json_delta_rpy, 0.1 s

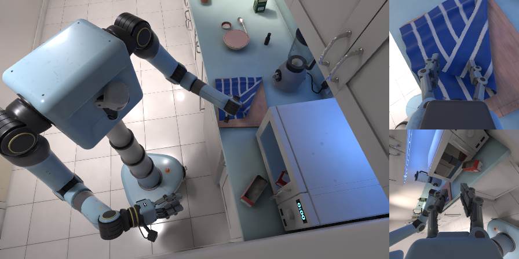R 453 -90 313, 48 80 -36, 29 -53 -79, 30. L 329 561 41, -20 65 -74, 98 16 -12, 62. Camera 593 -163 1147, -28 36 -89, 81 59 -2

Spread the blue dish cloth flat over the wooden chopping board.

{"right": {"position": {"x": 0.1, "y": 0.1, "z": 0.0}}, "left": {"position": {"x": -0.2, "y": 0.9, "z": -2.9}}}
